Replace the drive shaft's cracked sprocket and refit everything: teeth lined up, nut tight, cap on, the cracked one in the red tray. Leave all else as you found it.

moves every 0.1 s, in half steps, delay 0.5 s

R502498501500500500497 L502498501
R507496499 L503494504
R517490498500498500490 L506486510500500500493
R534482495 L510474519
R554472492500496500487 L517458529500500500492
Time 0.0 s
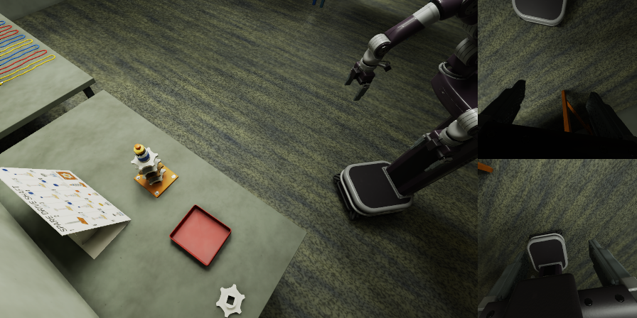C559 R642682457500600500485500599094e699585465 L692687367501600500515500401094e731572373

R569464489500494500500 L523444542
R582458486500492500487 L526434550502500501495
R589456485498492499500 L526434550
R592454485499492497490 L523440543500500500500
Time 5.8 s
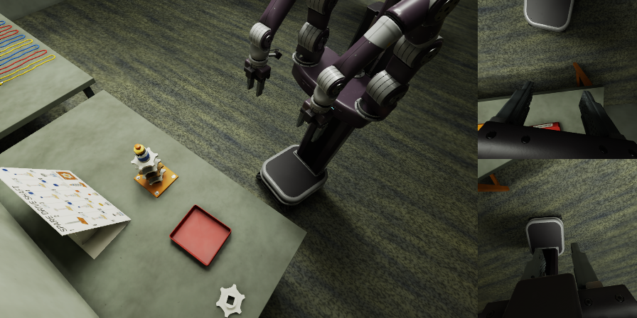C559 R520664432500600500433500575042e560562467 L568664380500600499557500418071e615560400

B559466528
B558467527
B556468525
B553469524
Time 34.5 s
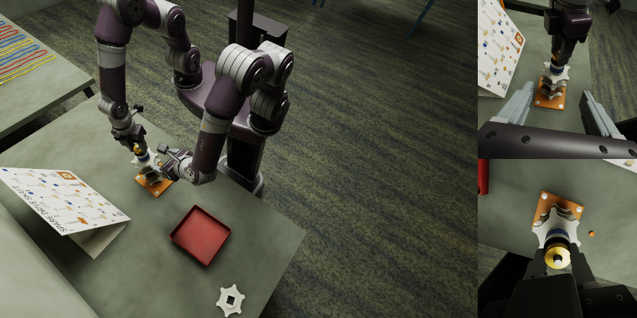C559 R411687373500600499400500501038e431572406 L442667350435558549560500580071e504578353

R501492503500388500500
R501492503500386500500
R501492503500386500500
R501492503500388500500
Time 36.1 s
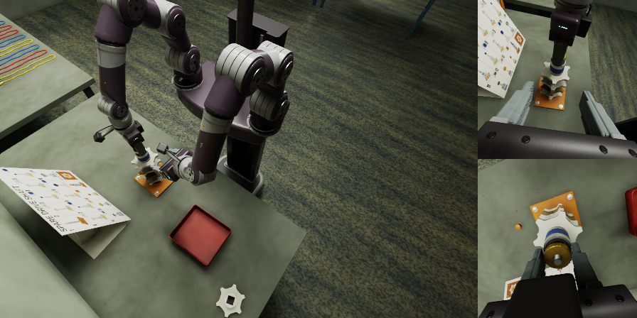C559 R411686373500600500571500429049e432572406 L442667350435558549560500580071e504578353

R502498501499612502500
R501498503499614502500
R501498503500612500500
R502500501500612500500
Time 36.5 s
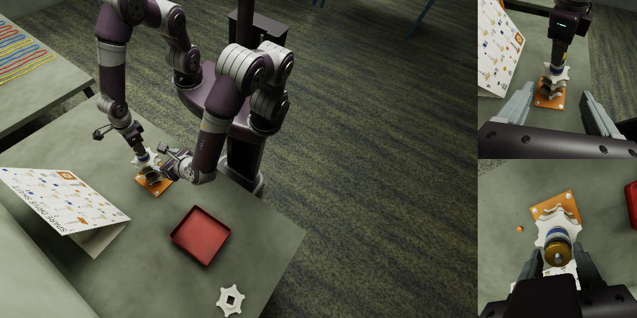C559 R411686373500600500560500420049e432571407 L442667350435558549560500580071e504578353

R502500501500612500500
R502498501500612500500
R501498503500612500500
R501498503500612500500
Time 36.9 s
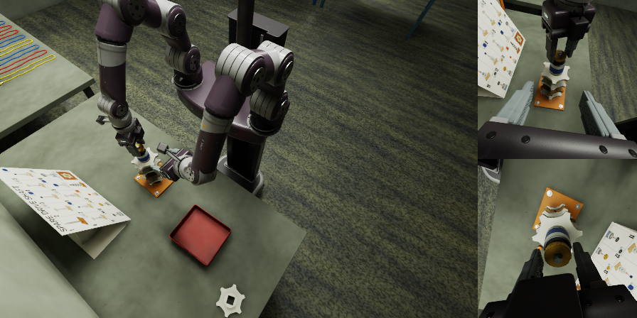C559 R411686373499600500484500401049e432571407 L442667350435558549560500580071e504578353

R501500503500612500500
R502500501500612500500
R502500501500614500500
R502498501500614500500
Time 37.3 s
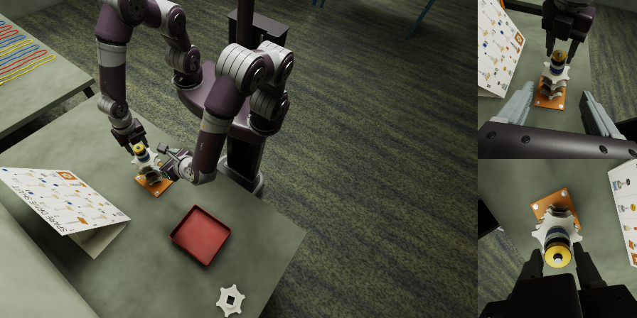C559 R411686373499600500423499436049e432572407 L442667350435558549560500580071e504578353

R502498501500612500500
R502498501500612500500
R501500503500612500500
R501500503500612500500
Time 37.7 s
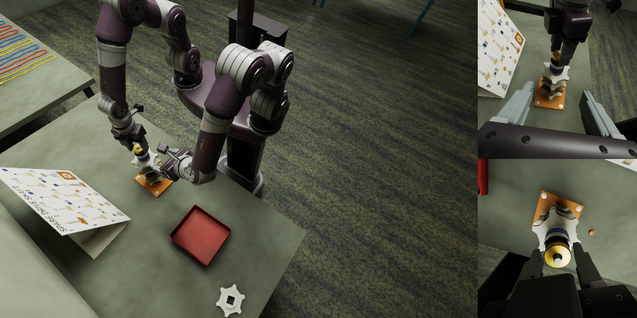C559 R411686373499600500403499523049e432572407 L442667350435558549560500580071e504578353

R501498503500612500500
R502498501500612500500
R502498501499612502500
R502500501499612502500
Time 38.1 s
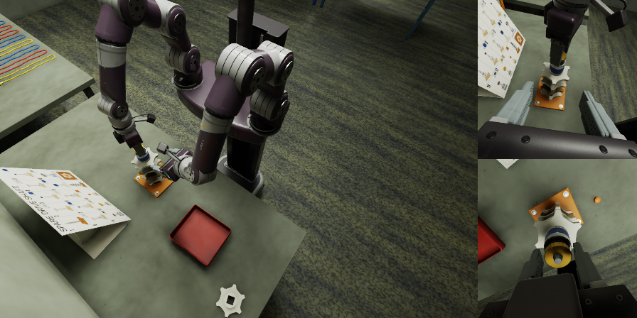C559 R411686373500600500451500587049e432572406 L442667350435558549560500580071e504578353

R501500503500614500500
R501500503500614500500
R502498501500612500500
R502498501499612502500
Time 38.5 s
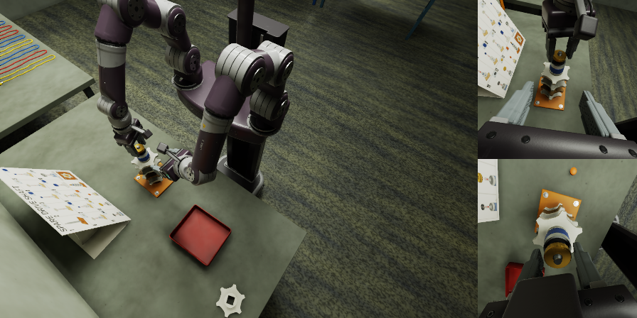C559 R411686373500600500530500595049e432572406 L442667350435558549560500580071e504578353

R502498501499612502500
R501500503500588500500
R501500503500544500500
hold
